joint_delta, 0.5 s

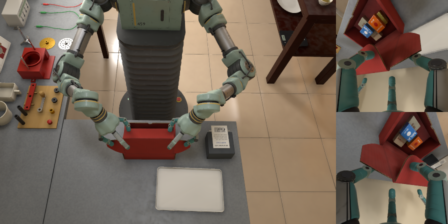R joints 62 24 -40 86 105 -115 -15, 617 -108 219, 23 43 -87, -17 90 40, 84, tips 0 -49 146, 46 26 147, -42 25 146. L joints 70 31 -56 85 108 -100 -20, 617 111 218, 23 -43 -87, 17 90 -40, 82, tips 0 48 147, 44 -26 146, -41 -24 146. Torso joints 488. Base. Camera 1035 40 1236, -47 3 -88, 1 100 4

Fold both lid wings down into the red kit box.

R510512433548463508776477t500514498i483490497m516491497 L516504436552448507791479t500493499i489507500m509505499 B500500500
